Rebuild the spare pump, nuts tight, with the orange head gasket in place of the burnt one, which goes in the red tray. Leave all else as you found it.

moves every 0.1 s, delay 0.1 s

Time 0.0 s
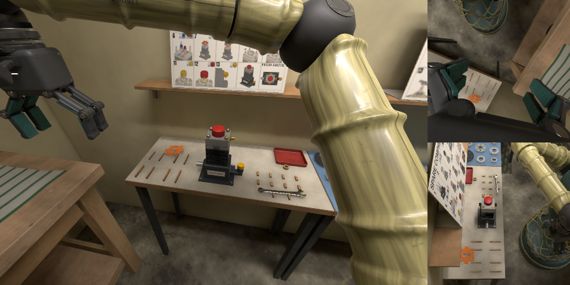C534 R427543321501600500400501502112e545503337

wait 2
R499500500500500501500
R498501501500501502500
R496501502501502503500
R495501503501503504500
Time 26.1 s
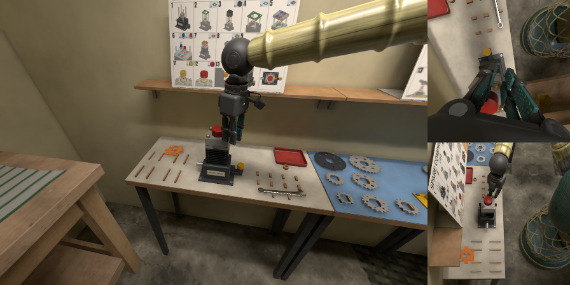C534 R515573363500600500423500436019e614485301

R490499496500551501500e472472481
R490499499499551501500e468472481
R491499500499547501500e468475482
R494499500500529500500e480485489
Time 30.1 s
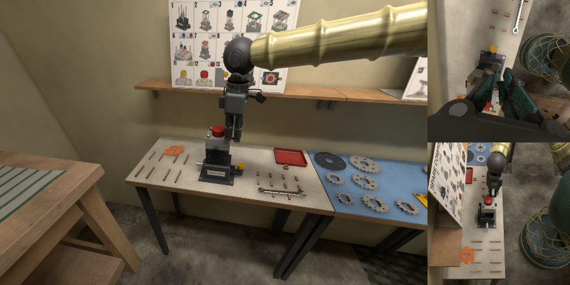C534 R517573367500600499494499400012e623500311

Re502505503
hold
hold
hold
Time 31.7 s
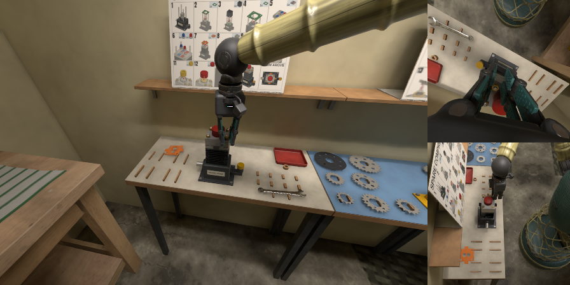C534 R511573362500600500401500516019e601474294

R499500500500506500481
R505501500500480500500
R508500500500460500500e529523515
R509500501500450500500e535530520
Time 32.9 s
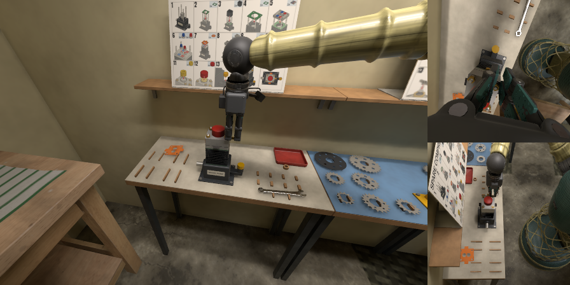C534 R517572367500600500502500400012e623501312

R500500501501494500510
R499500496500520500507
R499500492500540500500e493481486
R497499490500549500500e491476483
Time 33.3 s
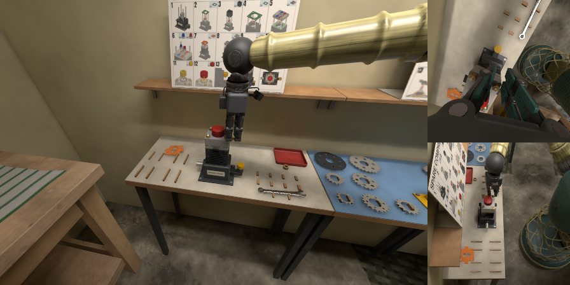C534 R517573366500600500480500402019e622498309

R495499491500552501500e487474482
R494499493500551500500e483473482
R492500493500551500500e479472482
R491499494500551500500e476471481
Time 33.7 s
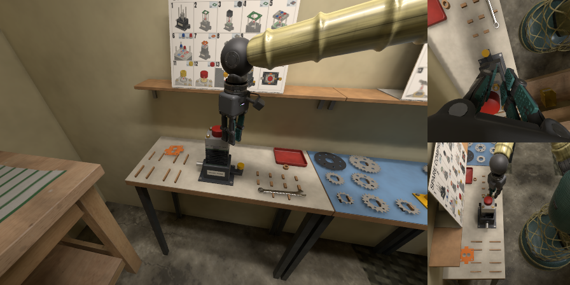C534 R515573363500600500417500444019e615486302

R491499496500551501500e473471481
R490499499500551501500e469472481
R490499500499547500500e468475483
R494500500499529500500
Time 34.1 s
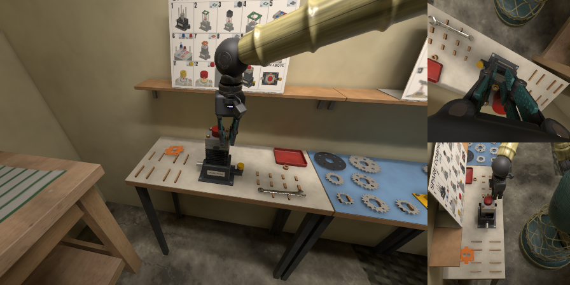C534 R511572362500600500401500515019e602474294

R499500500500507500481
R505500500501480500500
R508500500501459500500e530522516
R509500501500450500500e535530520
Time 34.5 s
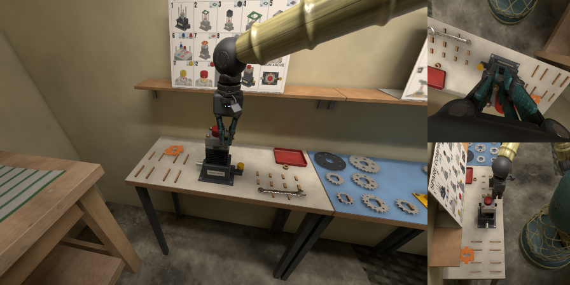C534 R512573362500600501400500494012e606477296

R509500503500448500500e531531520
R508499505500449500500e526530519
R507499506500449499500e523529519
R506499507501449499500e519528519
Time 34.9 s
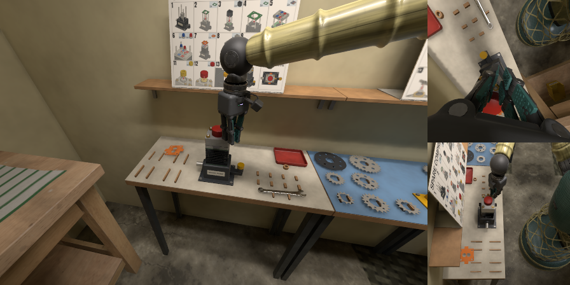C534 R516572364500600500433500426012e618490304

R504500508501449500500e516526518
R503499509501449500500e512525517
R501499509501453500500e509523516
R500499505501471500500e505514510
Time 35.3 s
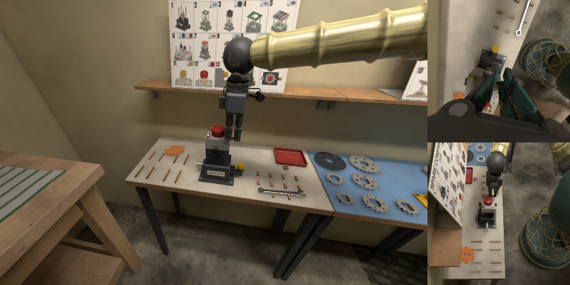C534 R517573367500600500501500400012e623501312

R500500501501493500510
R500500496501520500507
R499500492500541500500e493480485
R496499490500549500500e489477483
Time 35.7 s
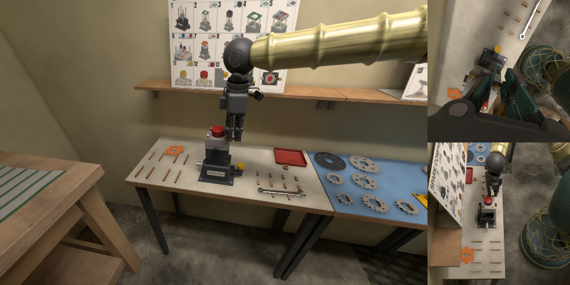C534 R517573366500600500479500402019e622498310

R495499491500551500500e487475482
R494499492500551500500e483473482
R493499493500551501500e480472482
R491500495500551501500e477471482
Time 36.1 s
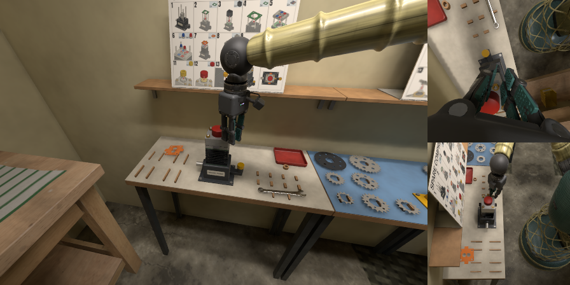C534 R515572363500600501417500444019e615486302

R491500497499550501500e472471482
R490500498499550500500e469472482
R490499500500547500500e469475483
R494499500500530500500
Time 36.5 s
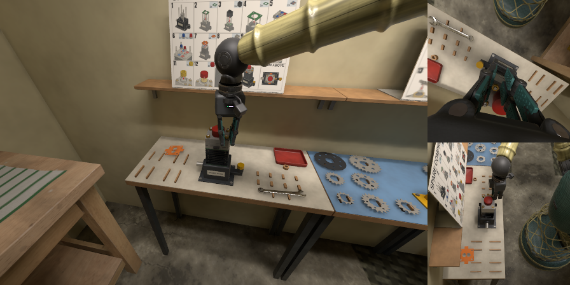C534 R511573362500600500401500515019e602474294

R499499500500507500481
R505500500500480500500
R508500500500459500500e530524516
R509500501500450500500e534530520
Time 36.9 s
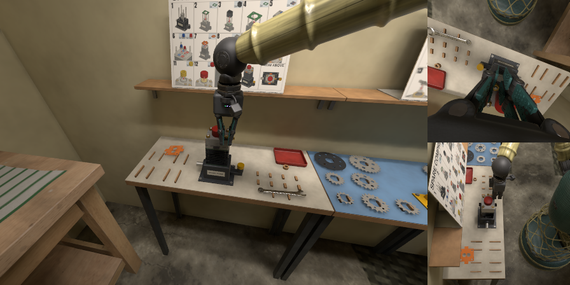C534 R512572362500600500400500494012e606478296

R509500503500448500500e531530520
R508500505501448500500e526529519
R507500506501449500500e523529518
R506500508501449500500e519529518
